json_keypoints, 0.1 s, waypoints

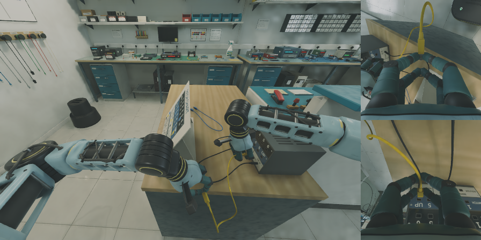R 464 -239 932, 2 -32 -95, 99 10 -1, 0, tips 19 -4 129, 19 5 130, -19 10 130, -19 -13 131. L 331 -57 956, 15 -51 -85, -21 82 -53, 1, tips 19 9 130, 19 -8 130, -19 -5 130, -19 5 130. Base. Camera 141 1 1352, 80 2 -60, 2 -100 0
{"right": {"points": [461.9, -200.6, 1045.2, 454.4, -240.2, 931.8, 474.3, -238.2, 931.5], "thumb": [18.8, -3.6, 128.9], "index": [18.6, 5.2, 130.0], "middle": [-18.6, 10.2, 130.4], "ring": [-18.6, -12.6, 130.8]}, "left": {"points": [313.4, 4.3, 1057.7, 328.7, -48.4, 950.5, 333.0, -65.8, 961.7], "thumb": [18.8, 8.9, 130.1], "index": [18.6, -8.4, 129.8], "middle": [-18.6, -4.6, 129.9], "ring": [-18.6, 5.0, 130.0]}, "base": [0.0, 0.0, 0.000]}

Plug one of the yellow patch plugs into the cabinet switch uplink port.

{"right": {"points": [469.5, -222.4, 1032.9, 459.0, -263.6, 920.2, 479.0, -263.6, 920.1], "thumb": [18.7, 24.6, 107.5], "index": [18.6, -35.6, 91.1], "middle": [-18.6, -33.3, 91.5], "ring": [-18.6, 32.9, 91.9]}, "left": {"points": [303.9, 0.5, 1042.2, 328.3, -71.3, 948.7, 333.1, -85.0, 962.5], "thumb": [18.7, -12.9, 117.3], "index": [19.6, 24.6, 106.8], "middle": [-18.6, 26.4, 106.6], "ring": [-18.6, -26.2, 106.6]}, "base": [-0.4, -0.1, 0.000]}
